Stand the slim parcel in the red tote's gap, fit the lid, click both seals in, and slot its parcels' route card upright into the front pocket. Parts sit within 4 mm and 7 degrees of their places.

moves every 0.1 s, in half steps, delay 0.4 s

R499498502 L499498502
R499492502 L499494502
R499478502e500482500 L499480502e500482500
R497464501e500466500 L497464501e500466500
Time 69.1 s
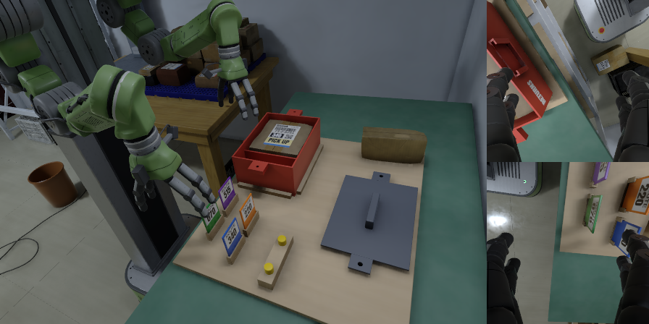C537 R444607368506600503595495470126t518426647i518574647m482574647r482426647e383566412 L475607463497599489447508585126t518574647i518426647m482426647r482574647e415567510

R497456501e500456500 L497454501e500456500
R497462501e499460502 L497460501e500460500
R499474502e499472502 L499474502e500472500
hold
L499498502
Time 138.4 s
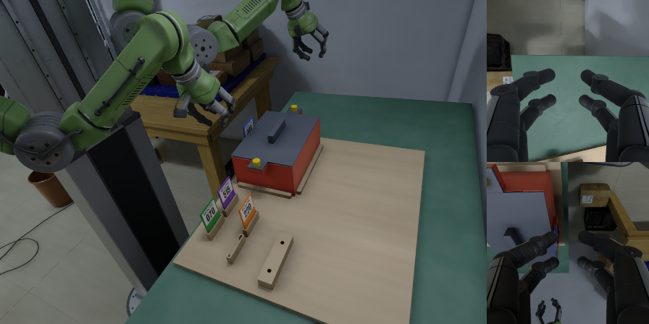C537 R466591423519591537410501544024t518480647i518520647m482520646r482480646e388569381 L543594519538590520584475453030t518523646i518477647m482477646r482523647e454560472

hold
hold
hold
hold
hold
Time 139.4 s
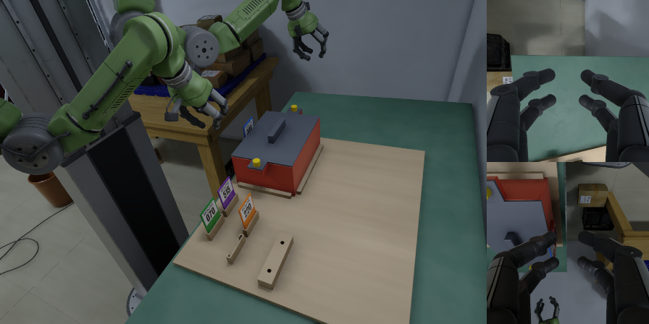C537 R462590419519590539410500543024t518480647i518520647m482520646r482480646e383568379 L543594519538590520584475453030t518523646i518477647m482477646r482523647e454561473

hold
hold
hold
hold
hold
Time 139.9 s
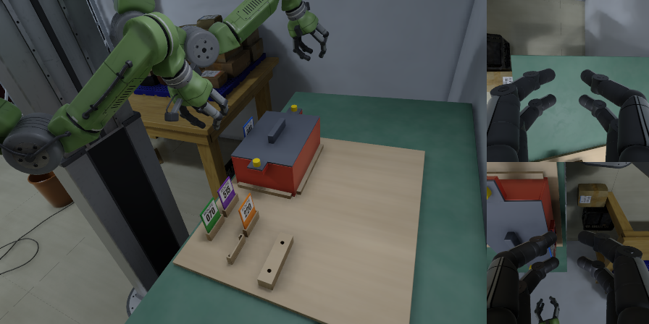C537 R462590419519590539410500543024t518480647i518520647m482520646r482480646e383568379 L543594519538590520584475453030t518523646i518477647m482477646r482523647e454561473

done
